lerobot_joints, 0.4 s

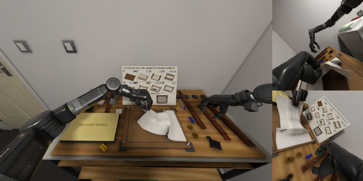R joints 62 82 -45 103 99 -65 -17, 461 -398 145, 0 0 -100, 82 57 0, 40, tips 15 19 125, 24 74 126, 7 75 125, -10 40 66, -22 39 60. L joints 78 25 -67 84 122 -56 -54, 480 -71 163, -7 -49 -87, 13 86 -50, 0, tips 15 -35 123, 22 -46 123, 6 -43 123, -10 -43 56, -22 -41 51. Torso joints 228. Base. Head 0 30. Camera 136 -2 531, 81 0 -59, 0 -100 0
{"right_j1.pos": 61.6, "right_j2.pos": 82.5, "right_j3.pos": -45.4, "right_j4.pos": 103.3, "right_j5.pos": 98.5, "right_j6.pos": -65.3, "right_j7.pos": -16.8, "right_grip.pos": 42, "right_thumb_x.pos": 14.8, "right_thumb_y.pos": 19.5, "right_thumb_z.pos": 124.5, "right_index_x.pos": 23.7, "right_index_y.pos": 74.2, "right_index_z.pos": 125.6, "right_middle_x.pos": 6.5, "right_middle_y.pos": 74.6, "right_middle_z.pos": 125.5, "right_ring_x.pos": -9.9, "right_ring_y.pos": 40.1, "right_ring_z.pos": 65.9, "right_little_x.pos": -21.6, "right_little_y.pos": 39.5, "right_little_z.pos": 59.5, "left_j1.pos": 78.3, "left_j2.pos": 24.8, "left_j3.pos": -67.0, "left_j4.pos": 84.4, "left_j5.pos": 122.3, "left_j6.pos": -56.4, "left_j7.pos": -54.4, "left_grip.pos": 0, "left_thumb_x.pos": 15.2, "left_thumb_y.pos": -35.0, "left_thumb_z.pos": 122.8, "left_index_x.pos": 22.0, "left_index_y.pos": -45.9, "left_index_z.pos": 123.1, "left_middle_x.pos": 5.8, "left_middle_y.pos": -43.4, "left_middle_z.pos": 122.8, "left_ring_x.pos": -10.3, "left_ring_y.pos": -42.8, "left_ring_z.pos": 56.2, "left_little_x.pos": -21.8, "left_little_y.pos": -41.4, "left_little_z.pos": 50.7, "t1.pos": 227.7, "forward.pos": 0.0, "left.pos": 0.0, "turn_left.pos": 0.0, "pan.pos": -0.1, "tilt.pos": 30.0}

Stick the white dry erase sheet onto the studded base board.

{"right_j1.pos": 61.6, "right_j2.pos": 82.5, "right_j3.pos": -45.4, "right_j4.pos": 103.3, "right_j5.pos": 98.5, "right_j6.pos": -65.3, "right_j7.pos": -16.8, "right_grip.pos": 42, "right_thumb_x.pos": 15.0, "right_thumb_y.pos": 19.2, "right_thumb_z.pos": 124.6, "right_index_x.pos": 23.7, "right_index_y.pos": 74.3, "right_index_z.pos": 125.6, "right_middle_x.pos": 6.6, "right_middle_y.pos": 74.6, "right_middle_z.pos": 125.1, "right_ring_x.pos": -9.7, "right_ring_y.pos": 40.1, "right_ring_z.pos": 66.2, "right_little_x.pos": -21.1, "right_little_y.pos": 39.7, "right_little_z.pos": 59.7, "left_j1.pos": 76.5, "left_j2.pos": 26.4, "left_j3.pos": -66.3, "left_j4.pos": 84.8, "left_j5.pos": 122.7, "left_j6.pos": -57.6, "left_j7.pos": -56.5, "left_grip.pos": 0, "left_thumb_x.pos": 16.8, "left_thumb_y.pos": -65.9, "left_thumb_z.pos": 108.3, "left_index_x.pos": 18.3, "left_index_y.pos": -31.5, "left_index_z.pos": 114.9, "left_middle_x.pos": 2.9, "left_middle_y.pos": -25.9, "left_middle_z.pos": 109.0, "left_ring_x.pos": -10.4, "left_ring_y.pos": -43.0, "left_ring_z.pos": 56.1, "left_little_x.pos": -21.4, "left_little_y.pos": -41.3, "left_little_z.pos": 50.7, "t1.pos": 227.7, "forward.pos": 0.0, "left.pos": 0.0, "turn_left.pos": 0.0, "pan.pos": -0.2, "tilt.pos": 29.9}
